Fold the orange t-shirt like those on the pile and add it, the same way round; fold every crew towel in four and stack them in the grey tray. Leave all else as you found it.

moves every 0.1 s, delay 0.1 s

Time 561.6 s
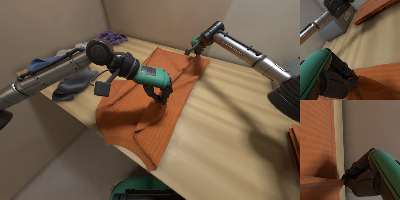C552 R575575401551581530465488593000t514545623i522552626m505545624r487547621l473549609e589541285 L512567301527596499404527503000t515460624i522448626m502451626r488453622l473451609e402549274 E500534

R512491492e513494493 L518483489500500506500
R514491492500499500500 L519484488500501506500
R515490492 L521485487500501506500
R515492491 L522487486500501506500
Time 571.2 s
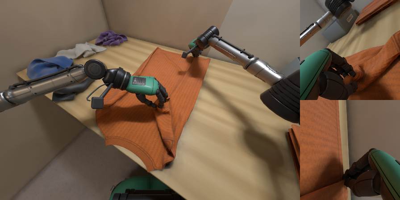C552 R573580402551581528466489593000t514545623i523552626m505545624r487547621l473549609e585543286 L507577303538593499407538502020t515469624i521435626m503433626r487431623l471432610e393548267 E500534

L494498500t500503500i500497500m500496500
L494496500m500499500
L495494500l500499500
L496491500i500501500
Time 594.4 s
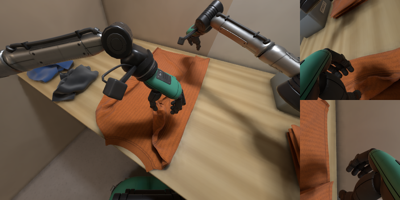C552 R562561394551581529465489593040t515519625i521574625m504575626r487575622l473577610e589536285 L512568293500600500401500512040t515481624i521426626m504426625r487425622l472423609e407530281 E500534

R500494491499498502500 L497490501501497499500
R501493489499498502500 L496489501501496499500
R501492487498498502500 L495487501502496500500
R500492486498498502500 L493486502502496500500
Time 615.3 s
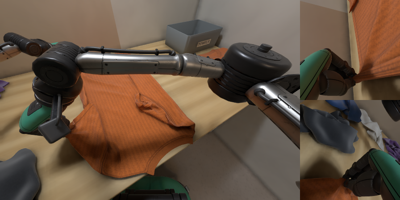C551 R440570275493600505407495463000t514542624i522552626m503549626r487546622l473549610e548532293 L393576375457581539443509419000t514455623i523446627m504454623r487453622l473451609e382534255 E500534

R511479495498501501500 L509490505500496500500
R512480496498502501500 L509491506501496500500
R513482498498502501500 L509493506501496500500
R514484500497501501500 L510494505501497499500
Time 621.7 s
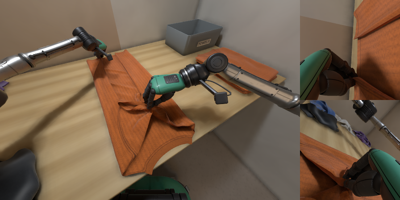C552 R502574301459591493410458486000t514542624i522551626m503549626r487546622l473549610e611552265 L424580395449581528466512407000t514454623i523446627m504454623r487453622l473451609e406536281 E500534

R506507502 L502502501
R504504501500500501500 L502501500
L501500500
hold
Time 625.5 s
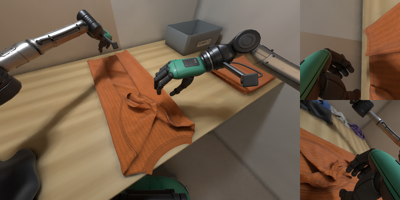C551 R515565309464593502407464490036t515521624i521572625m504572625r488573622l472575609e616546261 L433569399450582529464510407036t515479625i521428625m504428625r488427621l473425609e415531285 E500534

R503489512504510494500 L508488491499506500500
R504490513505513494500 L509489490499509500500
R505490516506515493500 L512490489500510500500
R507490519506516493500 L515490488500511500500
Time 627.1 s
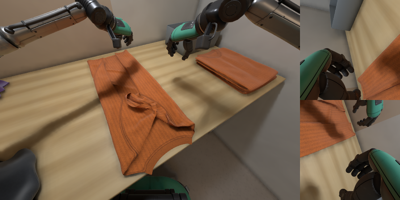C551 R530553351517592536418493557036t515521624i521572625m504572625r488573622l472575609e607532273 L468556380469582549421506439036t515479625i521428625m504428625r488427621l473425609e407527281 E500534

R503499508501503499500 L507499496500502500500
L503499498
hold
R500500500
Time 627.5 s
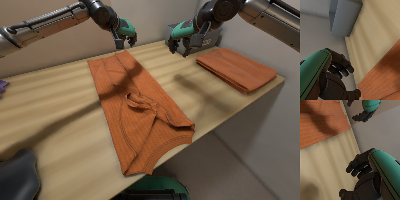C551 R531552356521591537421493561036t515521624i521572625m504572625r488573622l472575609e605532275 L472555378470582550419506441036t515479625i521428625m504428625r488427621l473425609e407527281 E500534

hold
hold
B502496507
B504488520
B508478536
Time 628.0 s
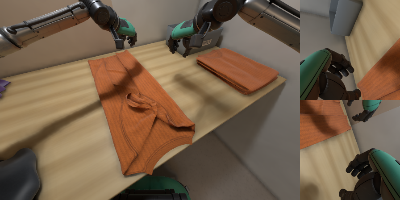C551 R532552356521590537421493561036t515521624i521572625m504572625r488573622l472575609e606532274 L472555378471582550419507441036t515479625i521428625m504428625r488427621l473425609e408527282 E500534

R503501500500500500500 B511470550
B515463561
B517459570
B518456575
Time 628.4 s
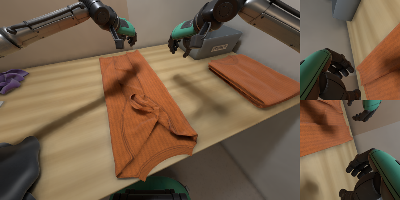C551 R532552356521590537421493561036t515521624i521572625m504572625r488573622l472575609e606532275 L472555378471582550419507441036t515479625i521428625m504428625r488427621l473425609e407527282 E500534

R499500501 B518455577
B518455575
B517458571
B515463562
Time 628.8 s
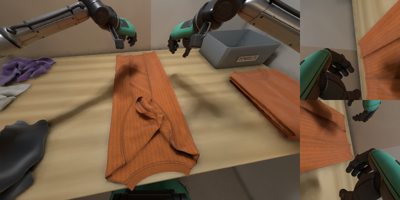C551 R531552356521590537421493561036t515521624i521572625m504572625r488573622l472575609e605532275 L472555378471582550419507441036t515479625i521428625m504428625r488427621l473425609e407527281 E500534

B512470551
B508478537
B505488522
hold
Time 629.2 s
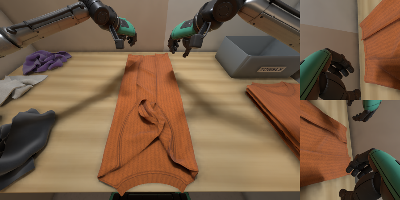C552 R531553356521590537421493561036t515521624i521572625m504572625r488573622l472575609e605532273 L472555378471582550419506441036t515479625i521428625m504428625r488427621l473425609e407527281 E500534

hold
hold
hold
hold
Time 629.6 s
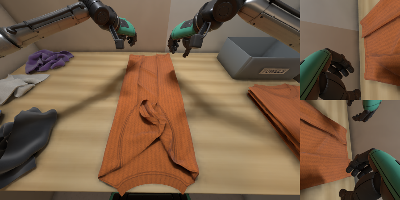C551 R532552356521590537421493561036t515521624i521572625m504572625r488573622l472575609e606532275 L472555378471582550419507441036t515479625i521428625m504428625r488427621l473425609e408527281 E500534

hold
hold
R499500505501499500500 L499500503500501500500
R499500513501498499500 L500501507
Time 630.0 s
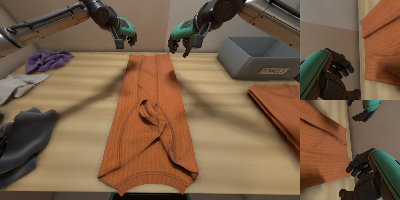C551 R532552356521590537421493561036t515521624i521572625m504572625r488573622l472575609e606532275 L472555378471582550419506442036t515479625i521428625m504428625r488427621l473425609e407527281 E500534

R499502526502497498500 L500504513500503500500
R497504536503495498500 L499506519500504500500
R497508543504494498500 L498509523500506500500
R496510546505494497500 L498510524500506500500
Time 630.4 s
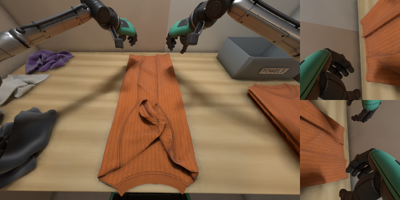C551 R531553365521589540418493557036t515521624i521572625m504572625r488573622l472575609e601533278 L472557383472582551417506444036t515479625i521428625m504428625r488427621l473425609e410528283 E500534

R497513546505494497500 L498512522500506500500
R497515544505493497500 L499513521501506500500
R497517542505493497500e472503513 L499516519501506500500
R497519540506494497500 L499516518501505500500
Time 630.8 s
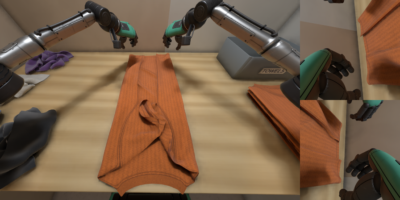C551 R529559386520586548413494548036t515521624i521572625m504572625r488573622l472575609e590535285 L471563393477582553412506453036t515479625i521428625m504428625r488427621l473425609e417531286 E500534

R497522537505494498500 L499517516500505500500
R498524532504494499500 L500517514500504500500
R498520523503496499500 L500514510500503500500
R499513514502498499500 L500509505
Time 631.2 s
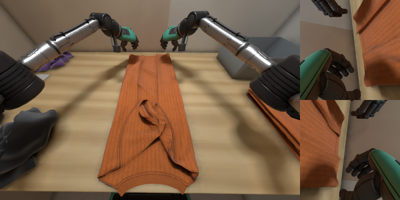C551 R528567399518583553409494541036t515521624i521572625m504572625r488573622l472575609e576537290 L471569399481582554409506458036t515479625i521428625m504428625r488427621l473425609e424535289 E500534

R499506506 L500502502501501500500
hold
hold
L500500499
hold
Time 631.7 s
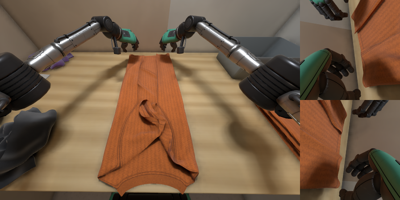C551 R528571403518582555408494539036t515521624i521572625m504572625r488573622l472575609e571538292 L471571401482582555409507460036t515479625i521428625m504428625r488427621l473425609e426536290 E500534

hold
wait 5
R501501499 L500500499
R501503499501499501500 L500502499
R501507500 L500507498500501499500
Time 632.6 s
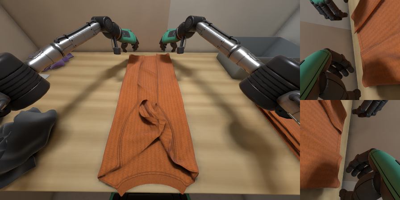C551 R528571403518582555408494539036t515521624i521572625m504572625r488573622l472575609e571538291 L471571401482582555409507460036t515479625i521428625m504428625r488427621l473425609e426536289 E500534

R501509500501499501500 L500510498501501498500
R501511500501499502500 L500512498501501498500
R501512500 L500513499501501499500
R501513500500499501500 L500514499500501499500
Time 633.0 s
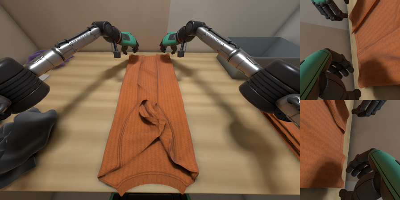C551 R528575403516581556408492538036t515521624i521572625m504572625r488573622l472575609e572541291 L471575400484581556408509461036t515479625i521428625m504428625r488427621l473425609e424539289 E500534

R500514500500499501500 L500513500500501499500
R500514499 L500513500
R500513499 L500513500e500503498
R501509500 L500510499
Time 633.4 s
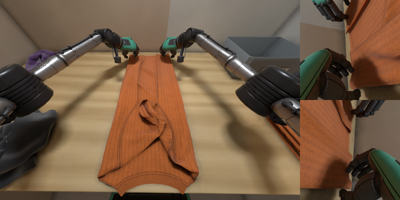C551 R528581403514581556408490537036t515521624i521572625m504572625r488573622l472575609e572544290 L471581400486582556408510462036t515479625i521428625m504428625r488427621l473425609e425542288 E500534

R500507500 L500506499
L500503499
hold
hold
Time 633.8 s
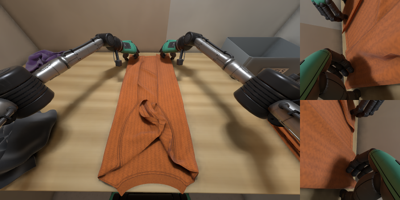C551 R528583404514581557408490537036t515521624i521572625m504572625r488573622l472575609e571545290 L471584400486581556408510462036t515479625i521428625m504428625r488427621l473425609e425542289 E500534

R499502500t501503500i501498500m500497500r500497500l500497500 L501501501t500497500i500502500m500502500r500502500l500502500
R498502501t501505500i501496500m500495500r500494500l500494500 L502501501t500494500i500504500m500505500r500504500l500504500
R497502501i500496500m500495500 L503501502r500504500l500504500
R498502501t500505500i500496500m500495500r500494500l501495500 Lt500495500i500504500m500505500r500504500l500504500
R498503501t500504500i500496500m500495500r500494500l501495500 L502501501t500495500i501504500m500505500r500504500l500505500
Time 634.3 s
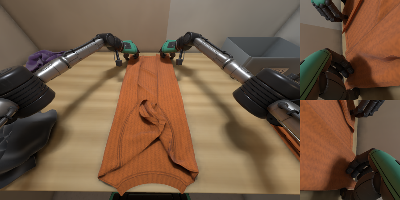C551 R528583404514581557408490537028t515525624i521569625m504568625r488568622l472570609e571545291 L472584401486581556408510462028t515474625i520431625m504432625r488431621l473429609e425543289 E500534

R498503501t500504500i501496500m500495500r500494500l500495500 L502501501t500495500i501504500m500505500r500504500l500505500
R498503501t500504500i501496500m500495500r500494500l500495500 L502501502t500495500i500504500m500505500r500504500l500505500
R498503501t500504500i501496500m500495500r500494500l500495500 L502502502t500495500i500504500m500505500r500504500l500506500
R498503501t500505500i501496500m500495500r500494500l500495500 L502502501t500495500i500504500m500505500r500504500l500505500
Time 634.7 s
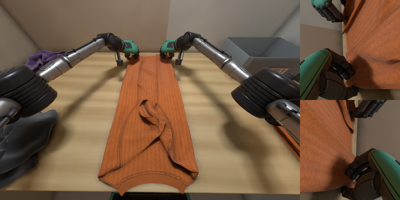C551 R527583404513581557408489537021t515528624i520565625m504563625r488562622l472565609e569545291 L473584401486581556408510462019t515470625i521434625m504437625r488435621l473434609e427542289 E500534

R498503501t500505500i500496500m500495500r500494500l500495500 L502502501t500495500i500504500m500505500r500504500l500506500
R498503501t500505500i500496500m500495500r500494500l500495500 L502502502t500494500i500505500m500505500r500504500l500506500
R498504501t500505500i500495500m500495500r500494500l500495500 L502502502t500494499i501505500m500505500r500504500l500506500
R498504501t500505500i501495500m500494500r500494499l500495500 L502502501t500493499i501505500m500506500r500504500l500506500
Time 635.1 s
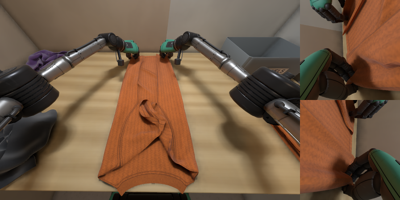C551 R526583405513581557408489537010t515533625i520561625m504557626r488554622l472559609e568545291 L474584401486581556408510462010t515465625i520438625m504443625r488440621l473441610e428542290 E500534

R498504501t500506500i501495500m500494500l500495500 L502502501t500493500i500506500m500506500r500504500l500506500
R499504501t500507499i501494500m500494499l500495500 Lt500498499i500506500m500507499r500505500l500506500
Rt500504499i500494500m500494499r500499500l501496500 L501503501i500507499m500507498r500505500
Rt501507498i500497499m500497498 Lt501492498i500505499m500504498r500505500
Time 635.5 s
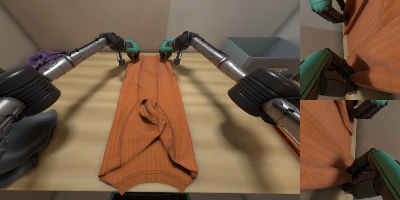C551 R525583405513581557408489537003t514535626i521557626m504551627r488548621l472552609e567544292 L475583402486581557408510462004t514465626i521443626m504447627r488446621l472449610e429542290 E500534

Rt502524492i499490496m501492496 Lt502474492i499511496m501506497r500506500
Rt505540482i499482491m502489493l500499500 Lt505459482i499518491m501510494
Rt507549472i499475487m502485491 Lt507450471i499525487m502515491
hold
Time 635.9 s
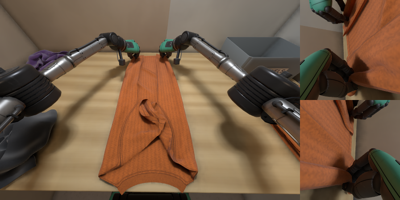C551 R525583405513581557408489537002t514537626i521555626m505552627r488547621l473549609e567544292 L475583402486581557408510462001t514463626i521445626m503448627r487452622l472451610e429542290 E500534

Rm498482490 Li496523488
hold
Ri499476488 Li499524488
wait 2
L498503501500500500500
R500503500 L498501501
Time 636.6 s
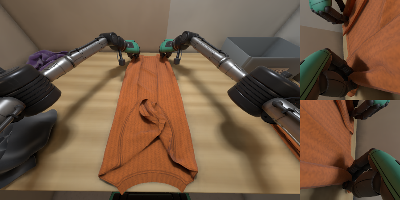C551 R525583405513581557408489537001t514538625i521555626m504553628r488547621l472549609e567544292 L475583402486581556408510462000t514461625i520445626m502448627r488453621l472451610e429542290 E500534

R501501498 L498498500
R501496496 L498493499
R501490493 L498487497
R501482490 L499480493
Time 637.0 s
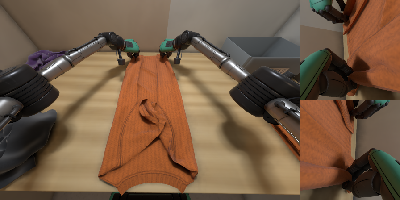C551 R525582404514581557408490537001t514538625i521555626m504553628r488547621l472549609e569544291 L474582401486581556408510462000t514461625i520445626m502448627r488453621l472451610e427542289 E500534

R501478487e522491496 L499476490
R501476484 L499476488
R501476484499500500500 L499476487499500500500
R500476484498500501500 L500476485498500499500e485487495
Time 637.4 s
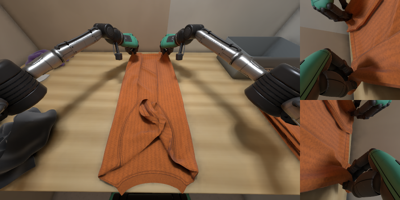C552 R525574399514581557408490537001t514538625i521555626m504553628r488547621l472549609e577541289 L474574398486581557408510462000t514461625i520445626m502448627r488453621l472451610e422538288 E500534

R500476483 L500476483
R500477482498500501500 L500477482498500499500
R500477482 L500478481
R500477482498500501500 L500478481498500499500
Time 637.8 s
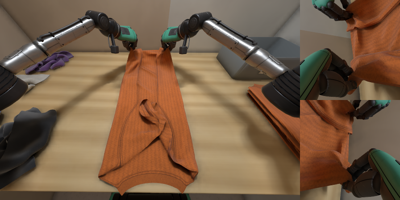C551 R526565392513582555408490537001t514538625i521555626m504553628r488547621l472549609e584538287 L474564391487583555408510462000t514461625i520445626m502448627r488453621l472451610e415534286 E500534

R500479480 L500479481498500499500
R500480479497500500500 L500479480498500500500
R500480479497500500500 L500480480497500500500
R499480480497500501500 L500481480
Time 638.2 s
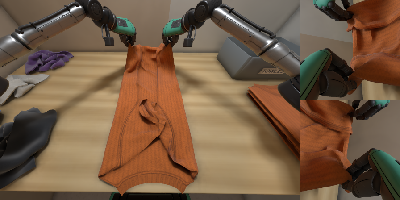C551 R526556384513584553408490538001t514538625i521555626m504553628r488547621l472549609e590536285 L474556383487584553408510462000t514461625i520445626m502448627r488453621l472451610e410531283 E500534

R500483481 L500483481498500499500e490490494
R500486483498500500500 L500487483498500499500
R500489486 L500489486498499500500
R499492490498500500500 L500493490
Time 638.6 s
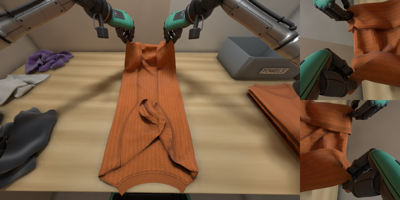C551 R526549376512585551408491538001t514538625i521555626m504553628r488547621l472549609e594533283 L474549375488585551408510461000t514461625i520445626m502448627r488453621l472451610e405527280 E500534

R500495494 L500495494499500500500
hold
hold
hold
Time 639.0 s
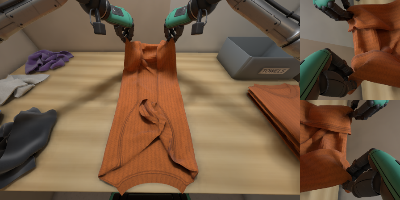C551 R525547373512586549408491538001t514538625i521555626m504553628r488547621l472549609e595532283 L474547372488586549408509461000t514461625i520445626m502448627r488453621l472451610e404526279 E500534

hold
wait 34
R500497496e503496498 L500496496
R501493491499500501500 L500493491499500499500
R501487484498500501500 L499487484498500499500
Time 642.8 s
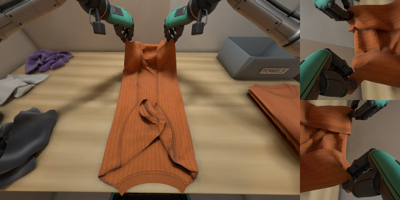C552 R525547372512586549408491538001t514538625i521555626m504553628r488547621l472549609e595532282 L474546371488586549408509461000t514461625i520445626m502448627r488453621l472451610e404526279 E500534

R501484478497500502500 L498484477497500499500
R502482474496500502500 L498482473496500498500
R502483471496500502500 L498484471496500498500
R501484470496500502500 L499485471496500498500
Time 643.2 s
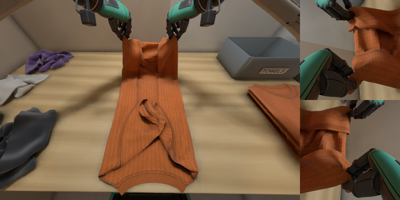C551 R526541365510588546408490539001t514538625i521555626m504553628r488547621l472549609e599530280 L474541364489588546409510461000t514461625i520445626m502448627r488453621l472451610e400524276 E500534

R501486470496500501500 L499486471495500498500
R501488471496500501500e511493491 L499487471495500498500e489493489
R501489473496500502500 L498489472496500498500
R501492478496500502500 L498492478497500499500
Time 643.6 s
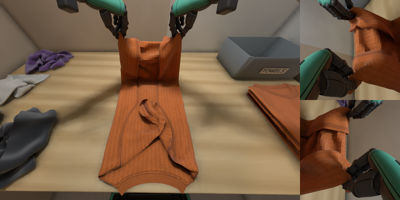C551 R526535353508590542409490539001t514538625i521555626m504553628r488547621l472549609e604528276 L473535352492591541409510460000t514461625i520445626m502448627r488453621l472451610e396522272 E500534

R501494486 L499495486
R500498493498500500500 L500498493498500500500
hold
hold
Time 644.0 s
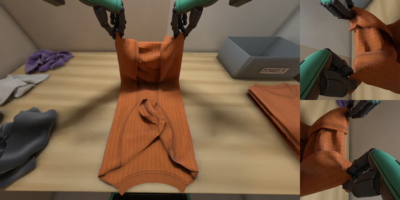C552 R527533346507592538409490540001t514538625i521555626m504553628r488547621l472549609e606527274 L473533345493592538409510460000t514461625i520445626m502448627r488453621l472451610e393521269 E500534

hold
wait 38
B497500500
B486500500
B471500500
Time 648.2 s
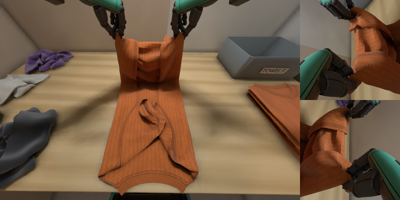C552 R527533346507592538409491540001t514538625i521555626m504553628r488547621l472549609e606527274 L473533345493592538409509460000t514461625i520445626m502448627r488453621l472451610e393521269 E500534

B456500500
B446500500
B442500499
B444500499
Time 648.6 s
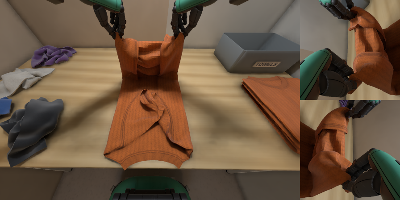C552 R527533346507592538409491540001t514538625i521555626m504553628r488547621l472549609e606526274 L473533345493592538409509460000t514461625i520445626m502448627r488453621l472451610e394521269 E500535

B452500500
B465500500
B481500500
hold
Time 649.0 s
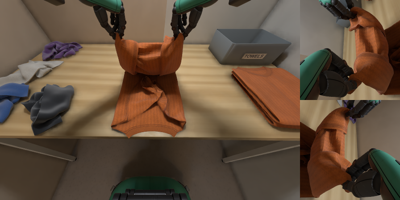C551 R527533346507592538409490540001t514538625i521555626m504553628r488547621l472549609e606527275 L473533345493592538409510460000t514461625i520445626m502448627r488453621l472451610e393521271 E500534

hold
hold
hold
hold
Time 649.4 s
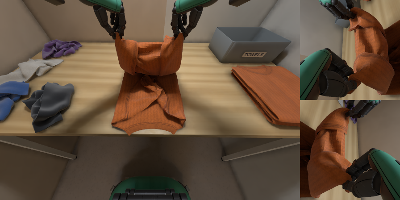C552 R527534346507592538409491540001t514538625i521555626m504553628r488547621l472549609e606526273 L473534345493592537409509460000t514461625i520445626m502448627r488453621l472451610e393521269 E500535

hold
hold
hold
hold
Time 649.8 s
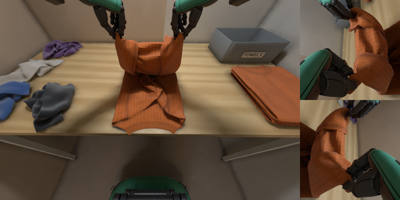C552 R527533346507592538409491540001t514538625i521555626m504553628r488547621l472549609e606527274 L473533345493592538409509460000t514461625i520445626m502448627r488453621l472451610e393521269 E500534

hold
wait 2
R500500500
hold
R500500499 L500500499
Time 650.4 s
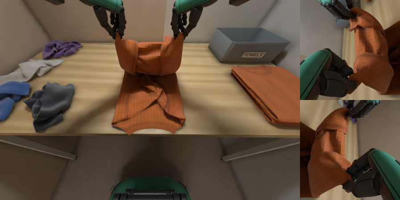C552 R527533346507592538409491540001t514538625i521555626m504553628r488547621l472549609e606527274 L473533345493592538409509460000t514461625i520445626m502448627r488453621l472451610e393521269 E500534

R500501496 L500501496
R501503492499500500500 L499503492499500500500
R501506487498499500500 L498506487498501500500
R501509482498499501500 L498509482498501499500
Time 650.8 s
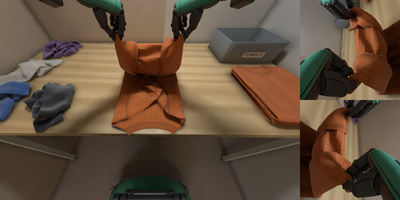C552 R527534344507593537409491540001t514538625i521555626m504553628r488547621l472549609e607527273 L473534343493593537409509460000t514461625i520445626m502448627r488453621l472451610e393521269 E500534

R501512477497499501500 L498512477497501499500
R501514475497499501500 L498513475497501499500
R501515474497498501500 L498514474497501500500
R501516475496498501500 L498515475497501499500
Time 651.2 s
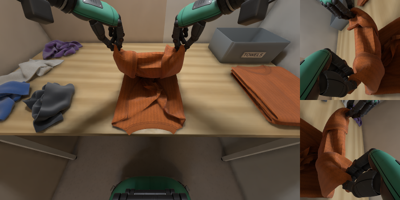C552 R527540335505594534408491538001t514538625i521555626m504553628r488547621l472549609e611529269 L472539333495594534408509461000t514461625i520445626m502448627r488453621l472451610e388524264 E500534

R501516475 L499516475497502499500
R501516476497498500500 L499517476497502499500
R501516476497498501500 L499517476497502499500
R501517477497498501500 L499517477497501499500
